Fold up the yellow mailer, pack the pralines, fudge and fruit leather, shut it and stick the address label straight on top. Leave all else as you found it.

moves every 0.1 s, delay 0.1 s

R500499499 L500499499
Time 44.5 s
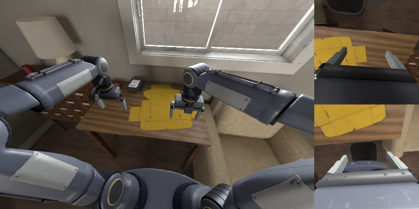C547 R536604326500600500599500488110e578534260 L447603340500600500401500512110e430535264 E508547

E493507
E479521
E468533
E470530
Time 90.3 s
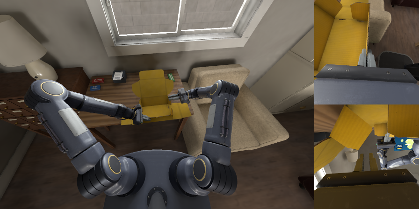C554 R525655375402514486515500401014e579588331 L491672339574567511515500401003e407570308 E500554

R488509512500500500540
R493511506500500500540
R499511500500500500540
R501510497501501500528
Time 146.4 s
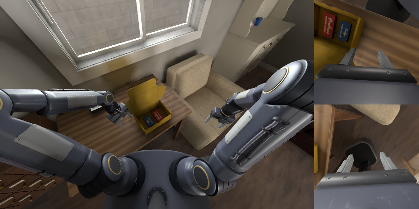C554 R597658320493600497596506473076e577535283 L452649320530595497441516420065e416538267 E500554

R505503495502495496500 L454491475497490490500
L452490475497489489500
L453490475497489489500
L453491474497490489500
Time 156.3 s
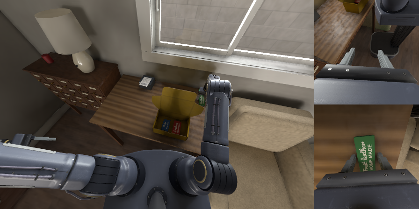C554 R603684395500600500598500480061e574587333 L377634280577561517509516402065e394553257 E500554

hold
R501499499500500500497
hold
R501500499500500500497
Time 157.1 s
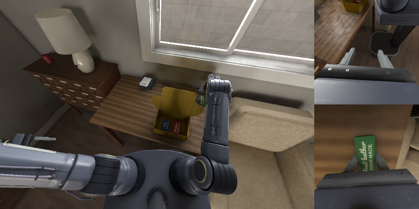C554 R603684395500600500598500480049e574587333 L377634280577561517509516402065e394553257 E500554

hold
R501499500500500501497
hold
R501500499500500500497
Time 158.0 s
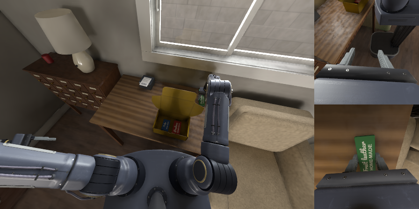C554 R603684395500600500598500480047e574587332 L377634280577561517509516402065e394553257 E500554

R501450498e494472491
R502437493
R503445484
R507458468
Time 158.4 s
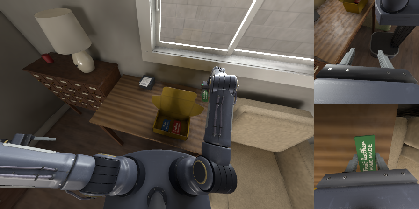C554 R603661392500600500598500480048e572572326 L377634280577561517509516402065e394553257 E500554

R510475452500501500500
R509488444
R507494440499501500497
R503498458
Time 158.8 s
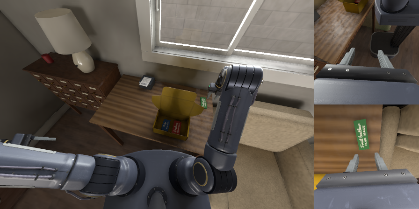C554 R607654370500600501598500479044e573553313 L377634280577561517509516402065e394553257 E500554

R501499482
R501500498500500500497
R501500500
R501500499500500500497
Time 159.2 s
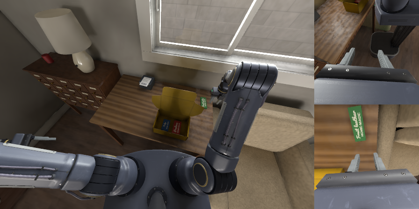C554 R607654365500600500598500479038e573551310 L377634280577561517509516402065e394553257 E500554

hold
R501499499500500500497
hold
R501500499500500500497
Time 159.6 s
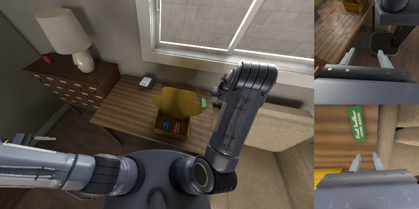C554 R607654365500600500598500479032e573551310 L377634280577561517509516402065e394553257 E500554

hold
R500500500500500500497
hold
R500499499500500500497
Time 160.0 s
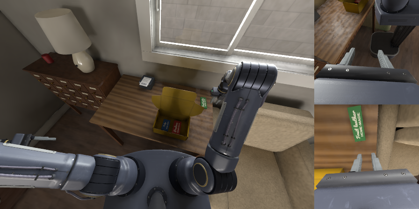C554 R607654365500600500598500479026e573551310 L377634280577561517509516402065e394553257 E500554

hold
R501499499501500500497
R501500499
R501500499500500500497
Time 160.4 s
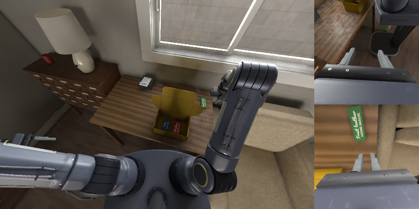C554 R607654365500600501598500479020e573551310 L377634280577561517509516402065e394553257 E500554

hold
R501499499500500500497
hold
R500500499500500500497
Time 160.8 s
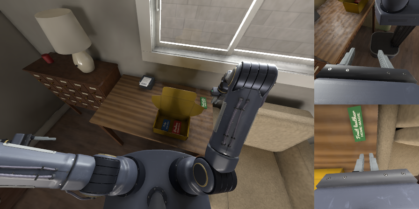C554 R607654365500600501598500479014e573551310 L377634280577561517509516402065e394553257 E500554

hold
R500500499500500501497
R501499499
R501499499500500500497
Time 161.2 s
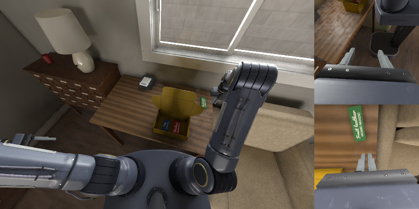C554 R607654365500600500598500479006e573551310 L377634280577561517509516402065e394553257 E500554

hold
R500500500500500500540
R500505513500499500540
R498512533500498500540
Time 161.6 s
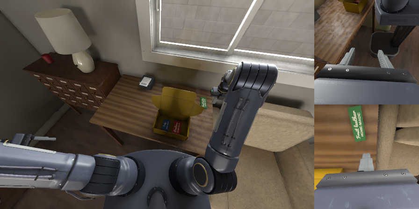C554 R607655367500600500598500479000e573553312 L377634280577561517509516402065e394553257 E500554

R496518548500497500540
R496519550500497500540
R497514537500498500540
R499506516501499500540
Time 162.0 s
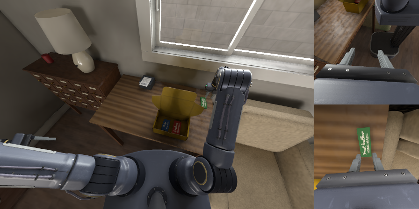C554 R605662386500600499599500483046e573568324 L377634280577561517509516402065e394553256 E500554

R500500502501500500529
hold
hold
R500513499
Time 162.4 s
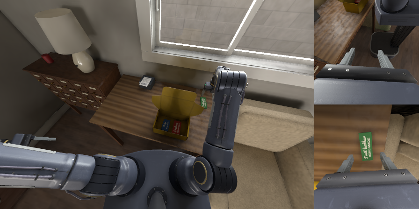C554 R605662387500600500599500483075e573569324 L377634280577561517509516402065e394553257 E500554

R500533499
R500540498
R500534498
R500525499
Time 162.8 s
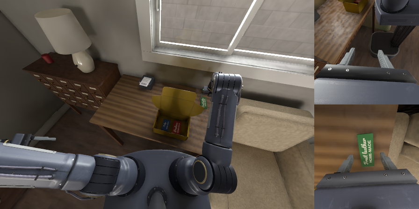C554 R604677387500600500599500483075e574576328 L377634280577561517509516402065e394553257 E500554

R501523499
R501516500
R501507500
R500501499
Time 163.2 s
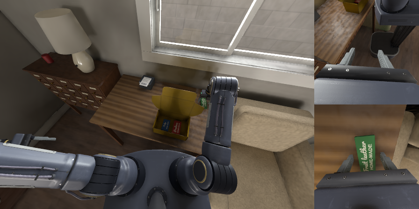C554 R605684387500600500599500483075e575581330 L377634280577561517509516402065e394553257 E500554

hold
hold
hold
R501499499501500501497
hold
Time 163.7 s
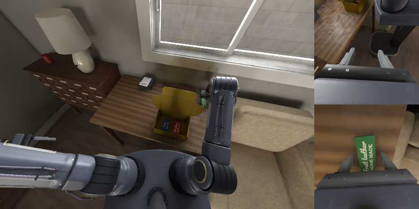C554 R605684387500600500599500483075e575580329 L377634280577561517509516402065e394553257 E500554

R501500499500500500500
hold
hold
R500499499500500500497
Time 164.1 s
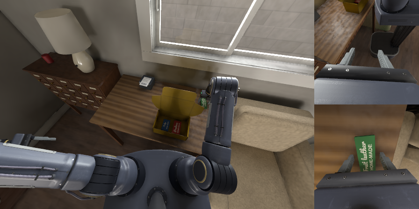C554 R605684387500600500599500483072e575580330 L377634280577561517509516402065e394553257 E500554

hold
R501499499500500500497
hold
R501500499500500500497
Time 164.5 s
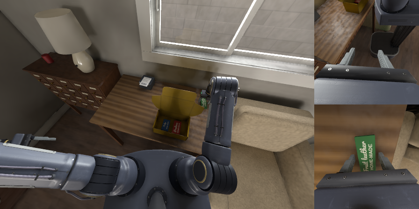C554 R605684387500600500599500483066e575580330 L377634280577561517509516402065e394553257 E500554

R500500499
R500500499500500500497
hold
R501499499500500500497
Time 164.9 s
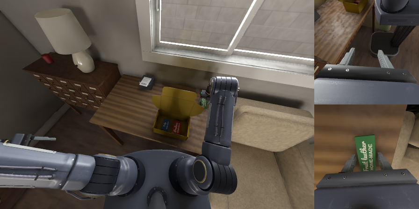C554 R605684387500600500599500483060e575580330 L377634280577561517509516402065e394553257 E500554

hold
R500499500501500500497
hold
R500500499500500500497
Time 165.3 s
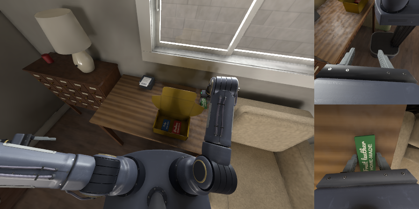C554 R604684387500600501599500483054e575580330 L377634280577561517509516402065e394553257 E500554

R501500499
R501500499500500500497
R501499499
R500499499500500501497
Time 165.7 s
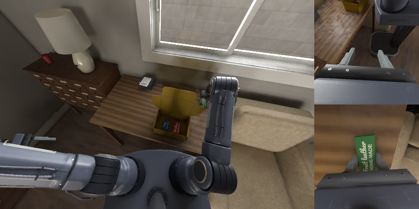C554 R605684387500600500599500483048e575580330 L377634280577561517509516402065e394553257 E500554

hold
R501500499500500500497
hold
R500499499500500500497
hold
R501499500500500500497
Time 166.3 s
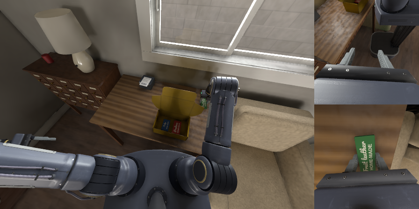C554 R604684387500600500599500483047e575580330 L377634280577561517509516402065e394553257 E500554

hold
R501500499
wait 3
R500500498
hold
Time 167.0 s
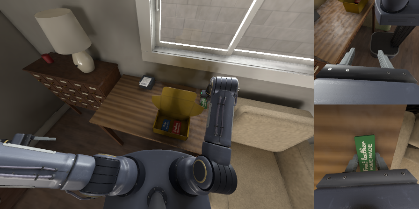C554 R605684387500600500599500483047e575580330 L377634280577561517509516402065e394553257 E500554

hold
R500496499
R500476499e495487496
R501454499e493474489
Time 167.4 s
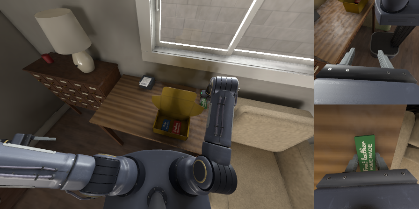C554 R604683387500600500599500483047e575578329 L377634280577561517509516402065e394553257 E500554

R501442495e494467484
R503445487
R505459472500501500500
R507472457500502500500
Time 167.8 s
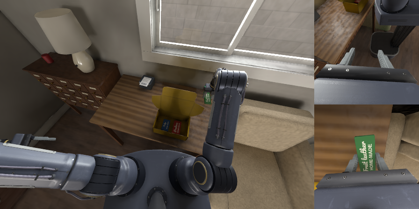C554 R605660383500600501599500483047e573562320 L377634280577561517509516402065e394553257 E500554

R506484447
R502493444500501500500
R495497444500502500500
R489498445
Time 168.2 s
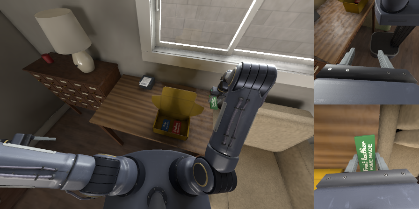C554 R607654361500600501598500480047e574547305 L377634280577561517509516402065e394553257 E500554

R484499445499501501500
R480500446499501501500e494478466
R478500446499501500500
R476500448
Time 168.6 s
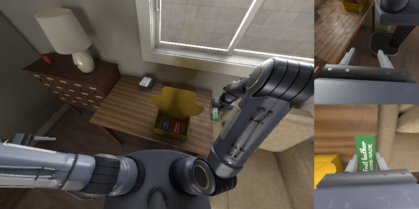C554 R599654338500600501598500479047e572537289 L377634280577561517509516402065e394553257 E500554

R471500451500501500500
R465500459
R455501474499501501500
R449502492499502501500
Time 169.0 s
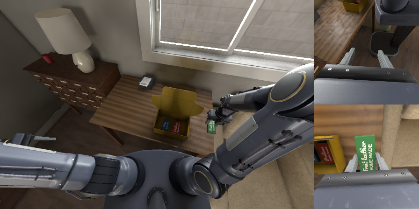C554 R586654319500600501597500478047e571531275 L377634280577561517509516402065e394553257 E500554

R446502505
R446502512499501500500
R446501515
R445501517500501501500
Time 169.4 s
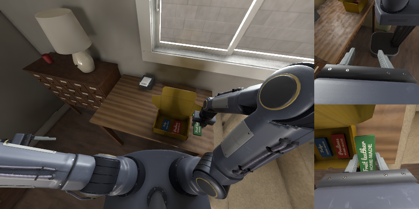C554 R563655321500600500597500476047e558531279 L377634280577561517509516402065e395553257 E500554

R445502516e461504513
R449502515e463506511
R468501509e478504506
R490500503e494502502
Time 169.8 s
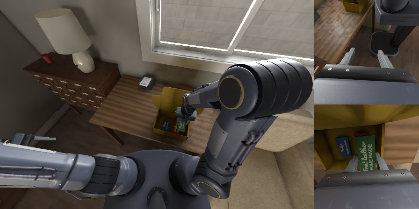C554 R540656327500600500597500475047e545533283 L377634280577561517509516402065e395553257 E500554

Re501500501
R501499500
R501503500
R503523502
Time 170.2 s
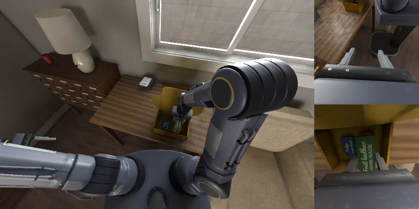C554 R539656327500600500597500475047e544533283 L377634280577561517509516402065e395553257 E500554

R505542504
R504543503
R502532501
R502525500501499500500
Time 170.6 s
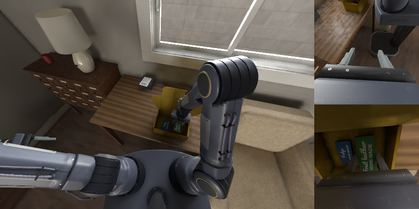C554 R540672329500600500597500475047e541542299 L377634280577561517509516402065e395553257 E500554

R501519500
R501511499
hold
hold
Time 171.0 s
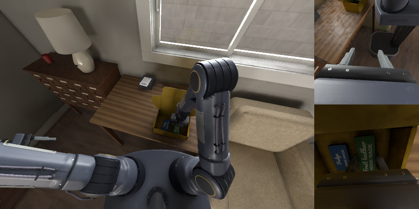C554 R541679329500600501597500476047e541545304 L377634280577561517509516402065e395553257 E500554

hold
R501500499500500500514
hold
hold
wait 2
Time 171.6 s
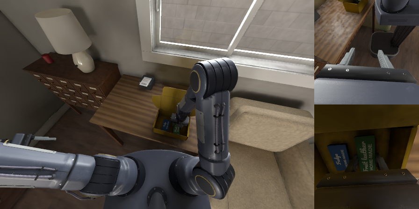C554 R541679329500600500597500476059e541546304 L377634280577561517509516402065e395553257 E500554

R500499500
hold
hold
R501500499
